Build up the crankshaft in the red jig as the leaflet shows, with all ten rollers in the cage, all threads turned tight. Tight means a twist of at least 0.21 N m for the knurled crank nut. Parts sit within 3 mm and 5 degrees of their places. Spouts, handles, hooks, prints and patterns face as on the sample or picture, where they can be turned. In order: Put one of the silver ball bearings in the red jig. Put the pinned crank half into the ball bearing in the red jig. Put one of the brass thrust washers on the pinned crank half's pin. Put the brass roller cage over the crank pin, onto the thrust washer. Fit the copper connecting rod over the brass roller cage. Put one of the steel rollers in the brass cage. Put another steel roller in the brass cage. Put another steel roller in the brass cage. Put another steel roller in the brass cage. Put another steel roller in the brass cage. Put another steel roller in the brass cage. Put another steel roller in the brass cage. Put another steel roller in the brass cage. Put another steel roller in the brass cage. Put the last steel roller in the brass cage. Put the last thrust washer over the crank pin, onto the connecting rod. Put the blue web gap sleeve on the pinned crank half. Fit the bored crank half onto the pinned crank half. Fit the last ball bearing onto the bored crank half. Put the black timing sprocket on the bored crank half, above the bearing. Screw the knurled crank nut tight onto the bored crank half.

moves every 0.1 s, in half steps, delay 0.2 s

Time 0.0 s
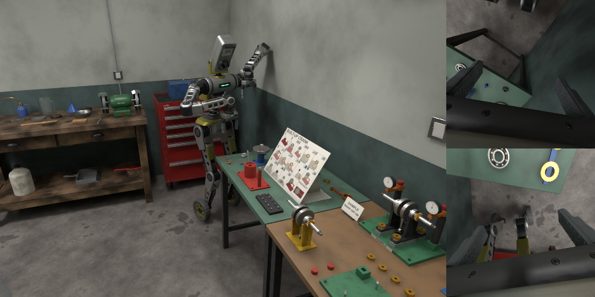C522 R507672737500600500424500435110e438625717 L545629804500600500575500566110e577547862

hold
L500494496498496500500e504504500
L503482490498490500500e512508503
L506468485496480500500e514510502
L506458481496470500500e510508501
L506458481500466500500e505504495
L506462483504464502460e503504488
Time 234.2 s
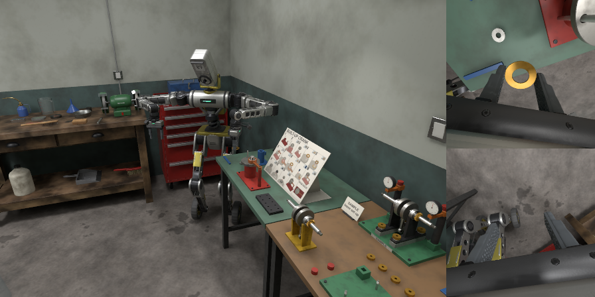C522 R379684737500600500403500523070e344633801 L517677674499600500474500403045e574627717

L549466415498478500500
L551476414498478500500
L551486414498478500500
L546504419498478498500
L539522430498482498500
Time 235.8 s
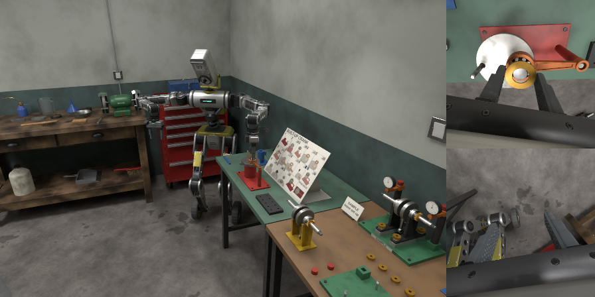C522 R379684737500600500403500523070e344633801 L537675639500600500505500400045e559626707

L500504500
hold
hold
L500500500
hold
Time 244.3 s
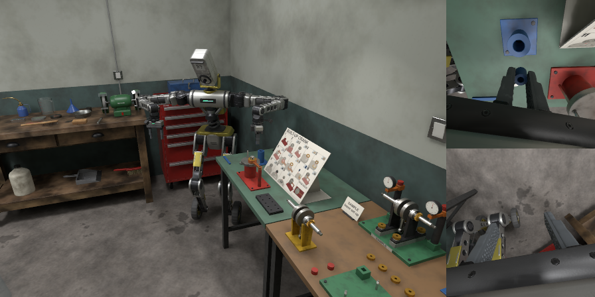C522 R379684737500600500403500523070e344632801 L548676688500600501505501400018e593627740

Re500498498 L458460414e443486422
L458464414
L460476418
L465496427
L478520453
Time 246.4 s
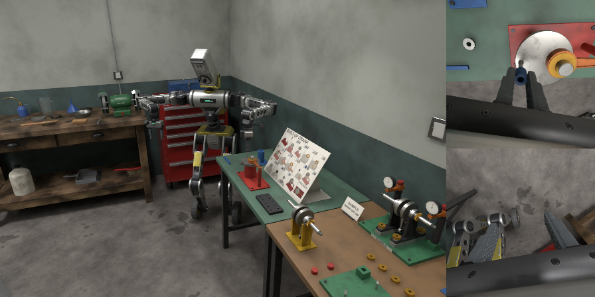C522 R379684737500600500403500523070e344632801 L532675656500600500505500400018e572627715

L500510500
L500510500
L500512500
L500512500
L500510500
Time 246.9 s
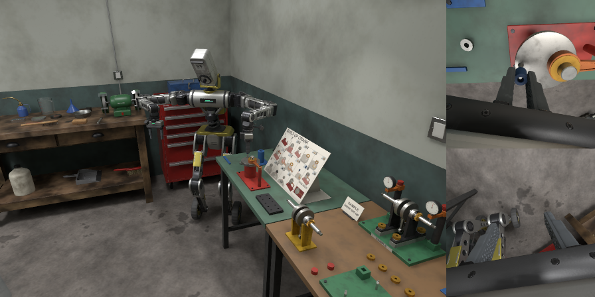C522 R379684737500600500403500523070e344632801 L532678656500600500505500400018e572628715

L500510500
L500510500
L500510500
L500510500
L500512500
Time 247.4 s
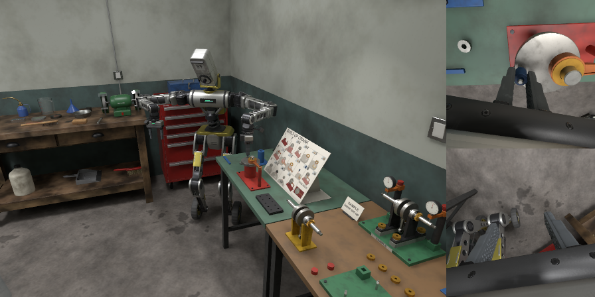C522 R379684737500600500403500523070e344632801 L532681656500600500505500400018e572629715

L500512500
L500510500
L498508500
L500506500
L500504500
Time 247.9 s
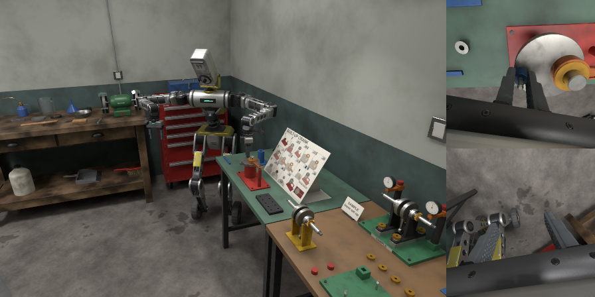C522 R379684737500600500403500523070e344632801 L532684656500600500505500400018e572631715

hold
hold
L500502500500500500511
hold
hold
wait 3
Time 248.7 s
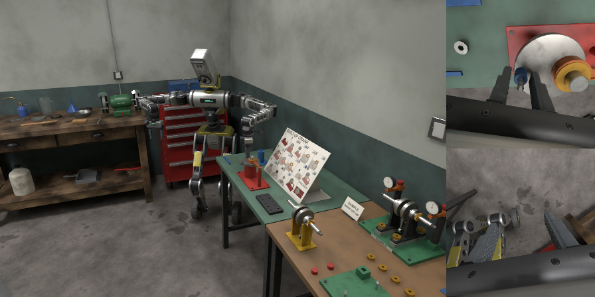C522 R379684737500600500403500523070e344632801 L532684656500600500505500400029e572631715

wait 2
L500488500
L500472500
L500450500
L502432502500498500509
L514430520500492500500
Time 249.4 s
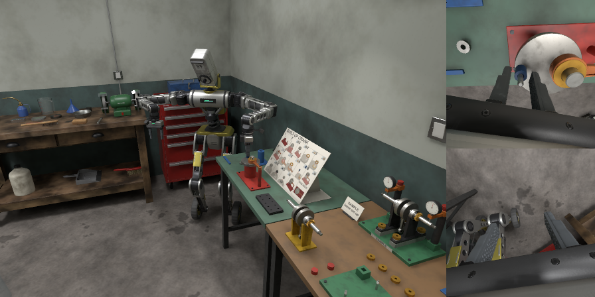C522 R379684737500600500403500523070e344632801 L532678656500600500505500400029e572629715

L531442540500486500500
L549472559500478500500
L557504572500472500500
L560518580500470500500
L562520580502470500500
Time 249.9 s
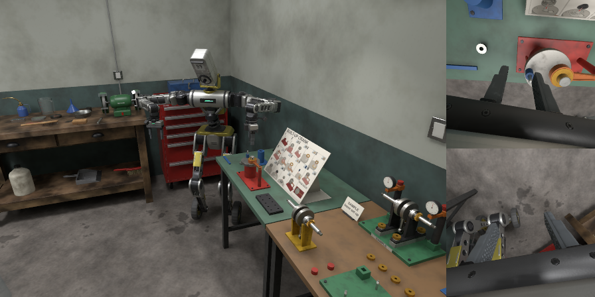C522 R379684737500600500403500523070e344632801 L542667668500600499521499402038e583626726

L565520579502470500500
L569522575502470500500
L574520570500470500500
L576520566500470500500
L579520560502470500500
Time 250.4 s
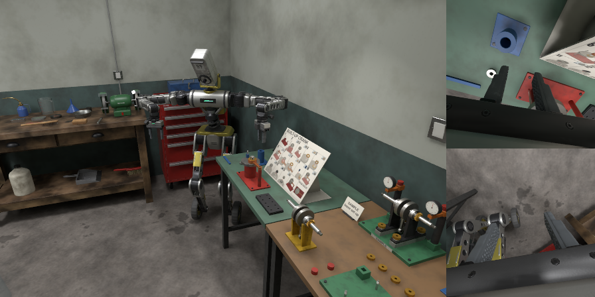C522 R379684737500600500403500523070e344632801 L562673690500600499551499414038e597626750

L584522555502470500500e516498585
L589520547500470500500e510502578
L592520542500470500500
L594520538500470500500
L596520536500472500500
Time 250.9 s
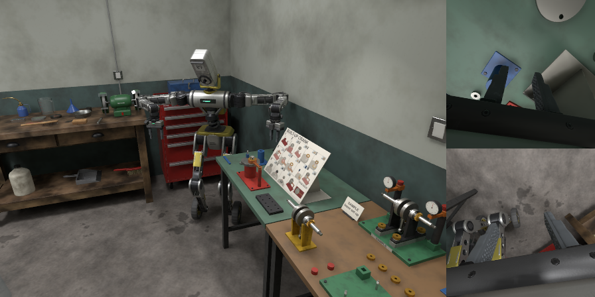C522 R379683737500600500403500523070e344632801 L584679703500600500571500430038e601625773

L596520534500472500500
L593524532500472500500e498504532
L577536526500476498500
L560548520500482498500
L535550512500488500500
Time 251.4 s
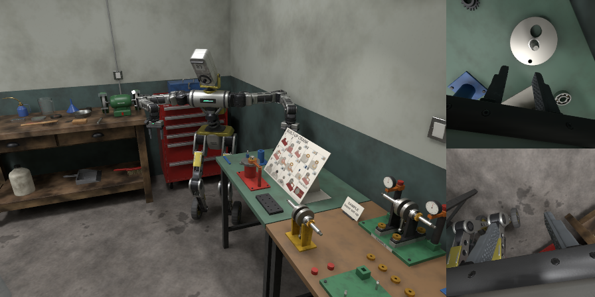C522 R379684737500600500403500523070e344631801 L609686712500600499587500451038e601624783

L516542504500494500500
L504528500
L498514500
L498506500
hold
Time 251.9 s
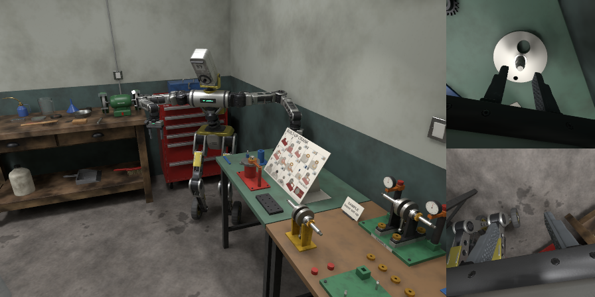C522 R379684737500600500403500523070e344632801 L614695714500600500590500456038e601624783

hold
hold
L500512500
L500526500
L500536500
L500540500
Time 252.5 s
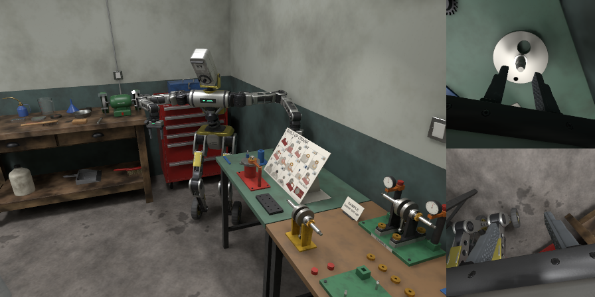C522 R379684737500600500403500523070e344632801 L614698714500600500590500456038e601624782

L500540500
L500536500
L500524500e501506494
L500514500e500506498
L500506500e500504498
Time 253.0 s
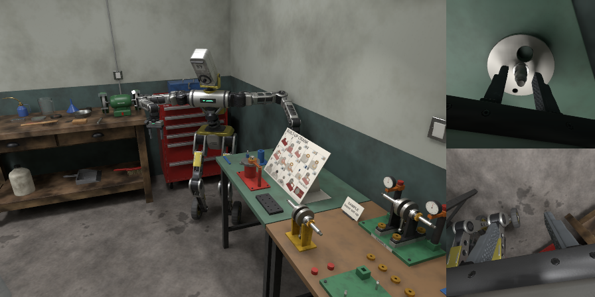C522 R379684737500600500403500523070e344632801 L614708714500600500590500456038e601625779

hold
L500500500500502500469
hold
hold
hold
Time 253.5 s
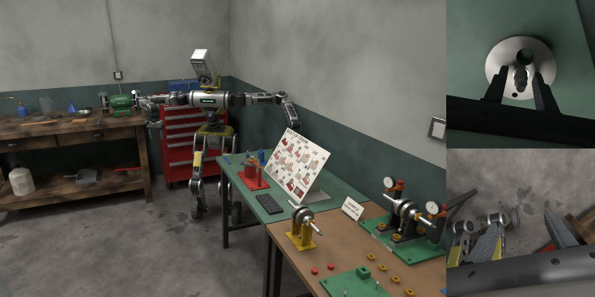C522 R379684737500600500403500523070e344632801 L614709714500600500589500455019e601625779

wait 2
L500490500
L500478500
L494452497500502500500
L485432492500508500500
L466418486498522500500
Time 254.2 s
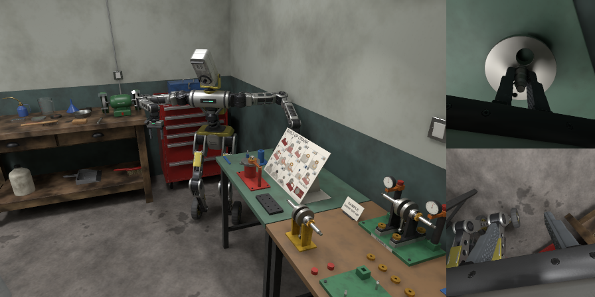C522 R379684737500600500403500523070e344632801 L613703713500600500589500454020e601624780

L446420479498536500500e500500504
L427428471500548500500e501506490
L414438465500554500500e503508478
L408442464498558500500
L408444464498560500500
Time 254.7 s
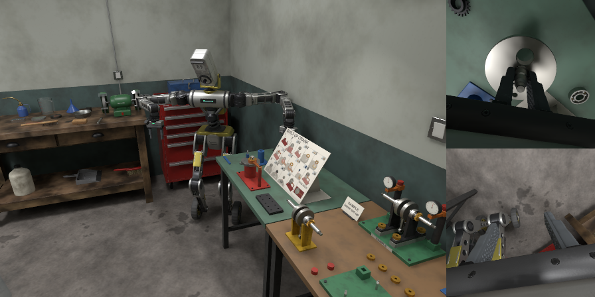C522 R379683737500600500403500523070e344632801 L595686706500600500563500422020e601625779

L410444462500560500500
L410444458500560500500
L413448451500562500500
L416450445500564502500
L421454438500564502500
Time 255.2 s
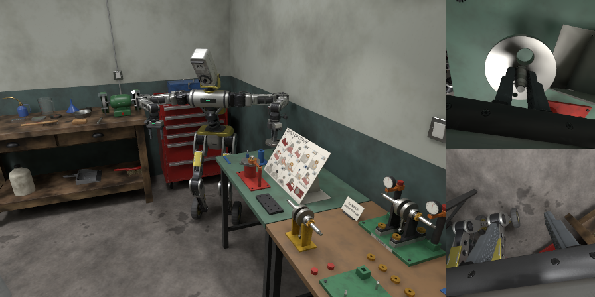C522 R379684737500600500403500523070e344632801 L571673695500600501508501400020e600625762

L426456430498566500500
L431460423498566500500
L436464417498566500500
L441470412498566500500e443488410
L445472408498566502500
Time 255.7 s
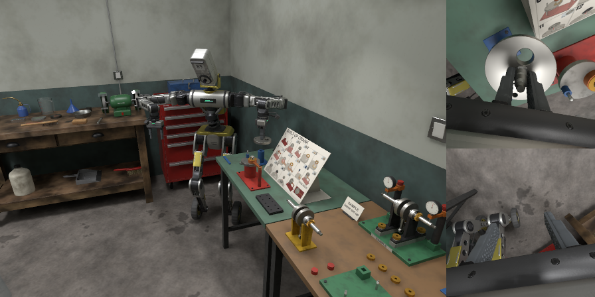C522 R379684737500600500403500523070e344632801 L552664674500600501447501415020e590625736

L447472407498566500500
L449476409500564500500
L452490415500558500500
L461508427498550500500
L477524455498532500500
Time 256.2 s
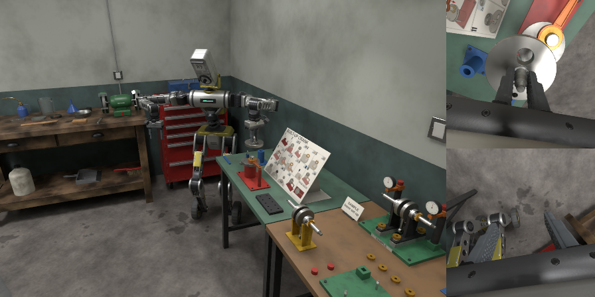C522 R379684737500600500403500523070e344632801 L538660651500600501411500455020e570622714

L492532481498514500500
L500522496498504500500
L502508500
hold
hold
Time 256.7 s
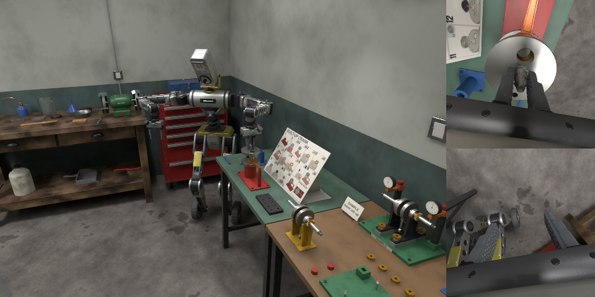C522 R379684737500600500403500523070e344632801 L535668645500600500405500470020e564624710

L500492502
hold
hold
hold
L500490502
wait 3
L500492504
L501496504
hold
L500494502
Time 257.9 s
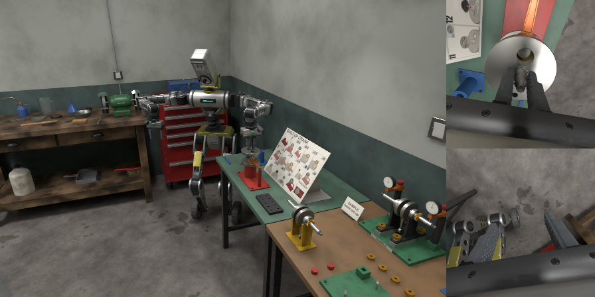C522 R379684737500600500403500523070e344632801 L535668645500600500405500469020e565625710

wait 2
L500492502
hold
L500496502500502500500
L500500500
L500502500
L498502502
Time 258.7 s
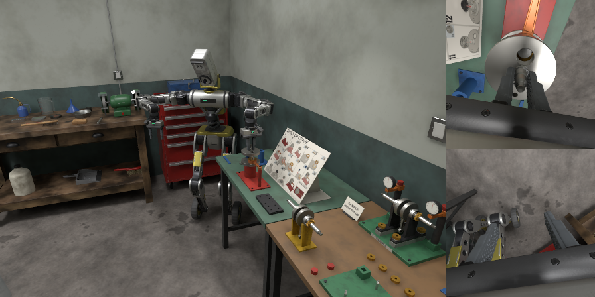C522 R379684737500600500403500523070e344632801 L535670645500600500405500470020e565625711

L500502502500500500500
L500502500
L500500502
L500504502
hold
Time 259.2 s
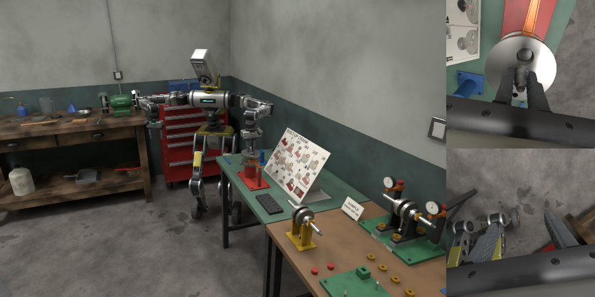C522 R379684737500600500403500523070e344632801 L535672645500600500405500470020e565626711

hold
hold
L502498500
L500502500502500500510
hold
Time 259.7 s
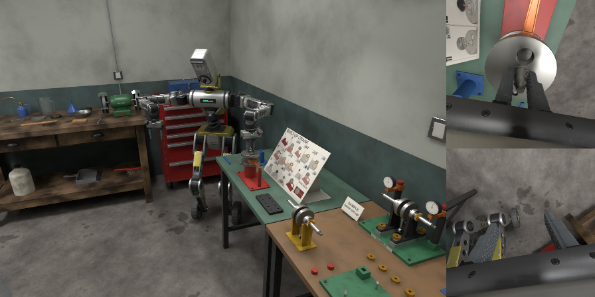C522 R379684737500600500403500523070e344632801 L535672646500600500405500470022e565626711

hold
L502502500
L502502498500500500500
L503498494
L504496486
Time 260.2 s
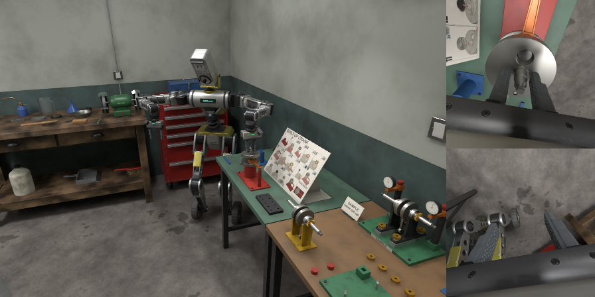C522 R379684737500600500403500523070e344632801 L535672645500600500405500470030e565626710

L507496477
L508500471
L510504471
L507506477
L503508488
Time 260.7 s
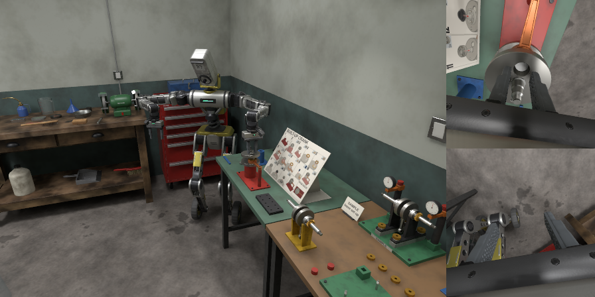C522 R379684737500600500403500523070e344632801 L537672639500600500405500470030e559625707

L502514496
L502522498
L502530498
L502538498
L500542498
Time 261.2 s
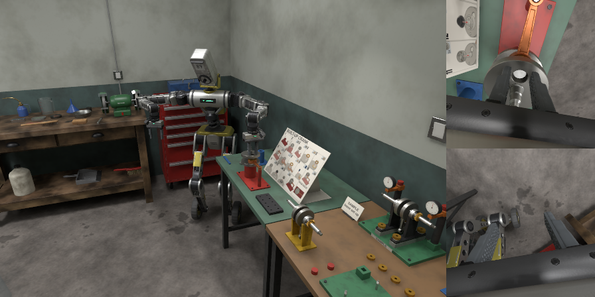C522 R379684738500600500403500523070e344632801 L538673638500600499405499470030e558626707

L500544500
L500544502
L502542502
L500542502
L500544502
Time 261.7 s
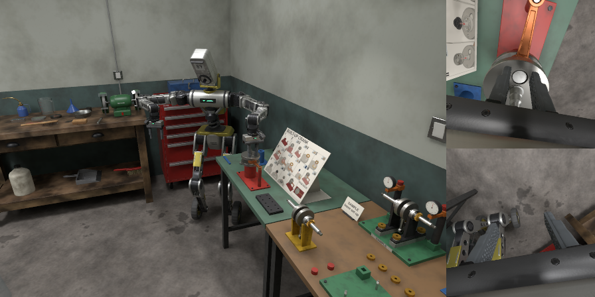C522 R379684738500600499403500523070e344632801 L538676637500600499405499470030e558627707

L500546502
L500548502
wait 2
L500536502
L500520502
L500488502
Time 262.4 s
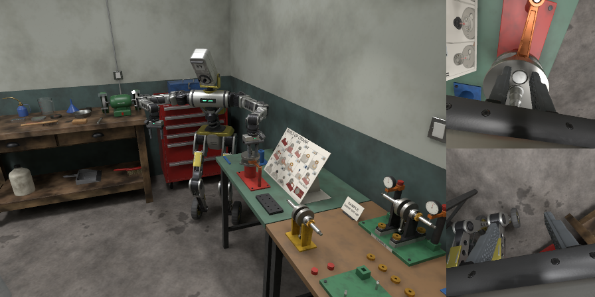C522 R379684738500600500403500523070e344632801 L538676637500600499405500470030e557627707

L502454502
L502420502
L510412503498502500540
L533422508494504499500
L561434516490504497500
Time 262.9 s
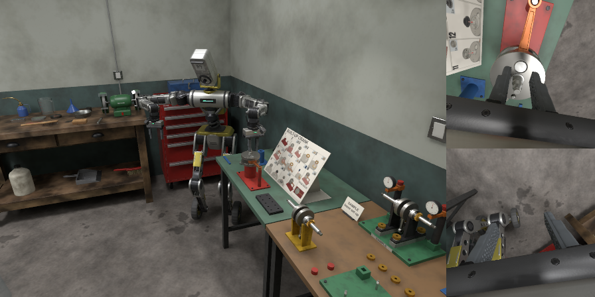C522 R379684737500600500403500523070e344632801 L539662638500600500404500471038e557621707

L582448524487506494500
L593462528485508494500
L597470528482508496500
L599470527482508496500
L597468528485508494500
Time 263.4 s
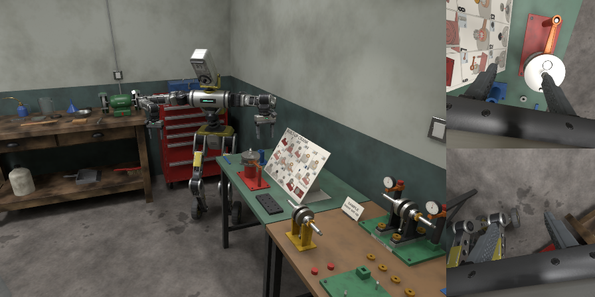C522 R379684737500600500403500523070e344632801 L561648644504599486403500477070e575617718

L597468528485508494500
L597470528483510494500
L599470529483510494500
L597472528484508496500
L597478528486508496500
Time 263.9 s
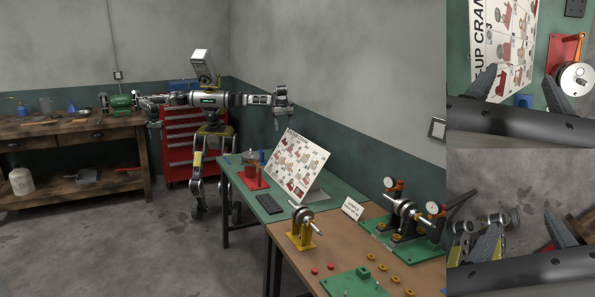C522 R379684737500600500403500523070e344632801 L588640652507595470401502485070e588619733

L599494529490508497500
L599512531494508499500
L593534532498506504500
L583552529501506504500
L562572520502506502500
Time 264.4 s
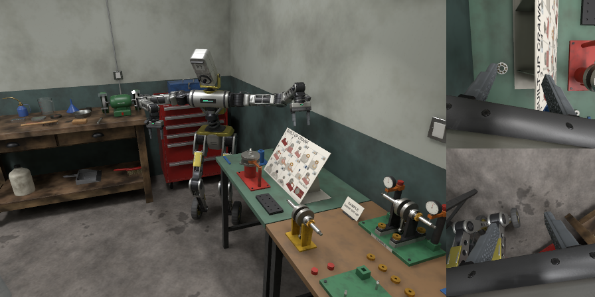C522 R379684737500600500403500523070e344632801 L615640660504592462400501492070e594621743

L541590513502504502500
L521602509
L506606503
L500606500
L498606500
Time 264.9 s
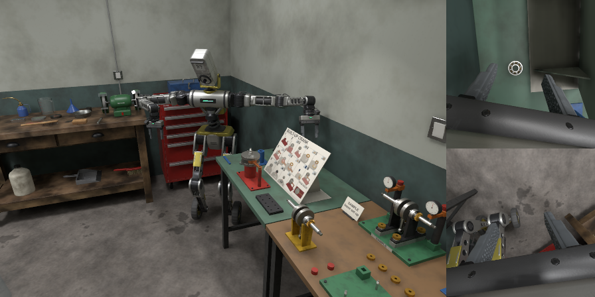C522 R379684737500600500403500523070e344632801 L625665663501593463400500495070e597625750

L500604502
L500602502
L498592500
L500578500
L500562500
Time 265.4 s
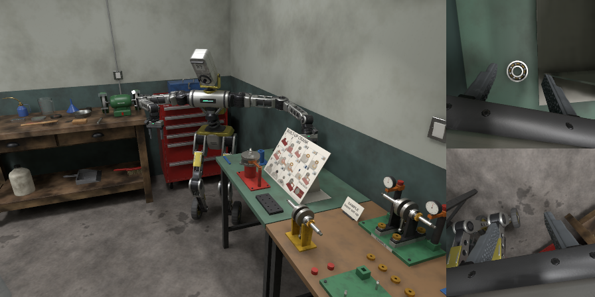C522 R379684737500600500403500523070e344632801 L625693663501593463400500495070e597628749

L500550500
L500530500
L500514500
L500506500
hold
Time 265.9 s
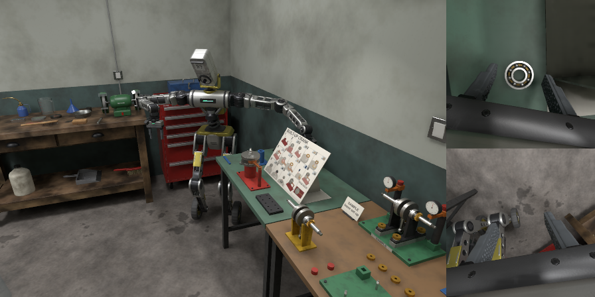C522 R379684737500600500403500523070e344632801 L625705663501593463400500495070e596631746

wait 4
L500500498
hold
hold
hold
L498506500
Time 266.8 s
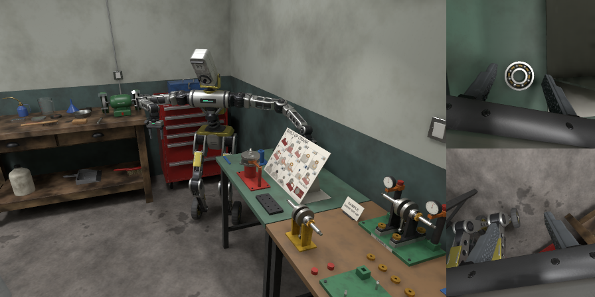C522 R379684737500600500403500523070e344632801 L625705663501593463400500495070e595631746

L498514502
L500524502
L500530502
L498526500
L500516500
L500508500
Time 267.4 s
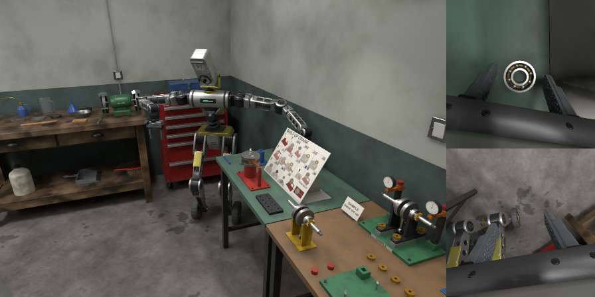C522 R379684737500600500403500523070e344632801 L624710663501593463400500495070e595633744

hold
hold
L500500500498500500475
hold
hold
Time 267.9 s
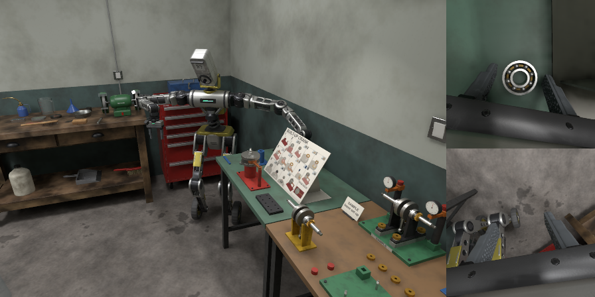C522 R379684737500600500403500523070e344632801 L624712663502593462400500495058e594634744

hold
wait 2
L500486500500500500490
L500470500
L500446500
L500424500
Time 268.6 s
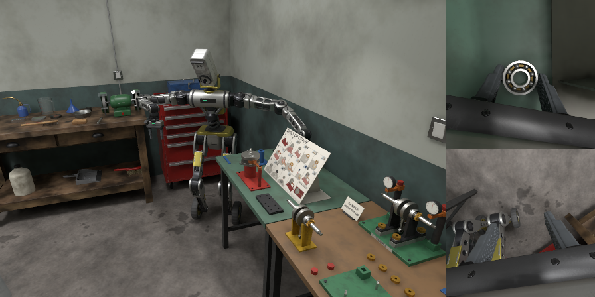C522 R379684737500600500403500523070e344632801 L624709663502593462400500495051e595632745

L500408500500500498500
L500398500498500498500
L500394500496500498500
L502394500
L500394498498500498500
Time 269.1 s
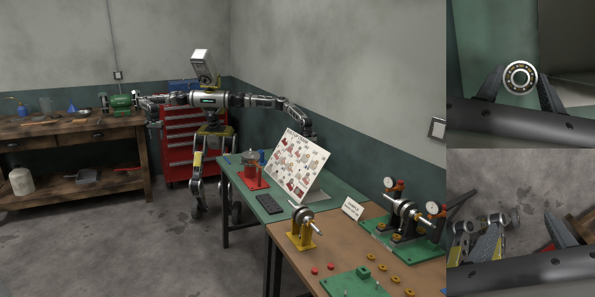C522 R379684737500600500403500523070e344632801 L624687663503592461400501495051e598627752

L500392498496500498500
L500392498496500498500
L498394498496500498500
L492396497497500496500
L483400494
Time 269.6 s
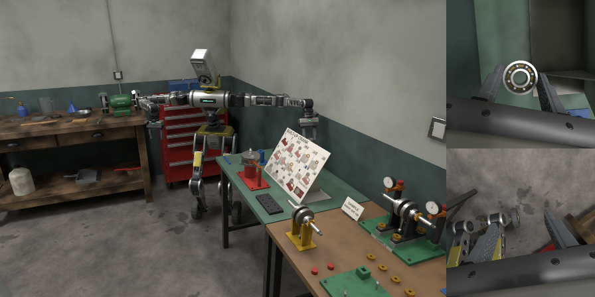C522 R379684737500600500403500523070e344632801 L625657663505591459400503495051e598625751

L451424488
L420454480
L404486478500500500500
L398510477502500502500
L396522477e495500491
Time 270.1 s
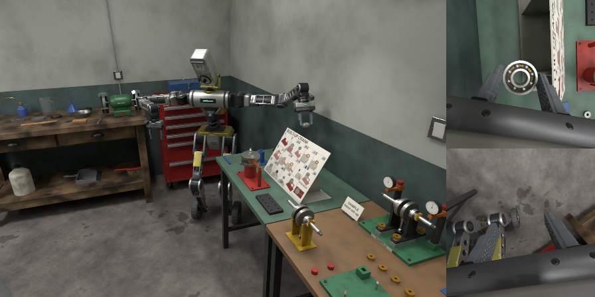C522 R379684737500600500403500523070e344632801 L612637660507590457400505495051e595623745

L394522477501500504500e492500485
L396520479501500504500e489498476
L396520479
L396520477502502502500
L398522477504500502500
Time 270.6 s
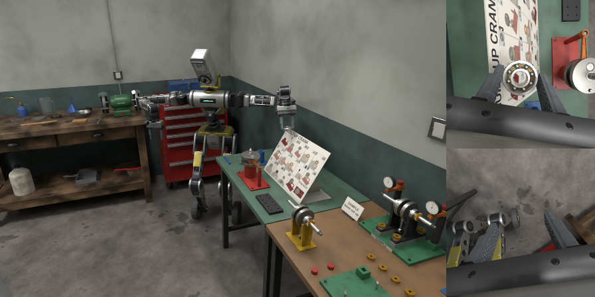C522 R379684737500600500403500523070e344632801 L580643654505591459400503494051e593623740

L398520477504500502500
L396520479
L398520479502500502500
L400522477e460498453
L412532481502500502500
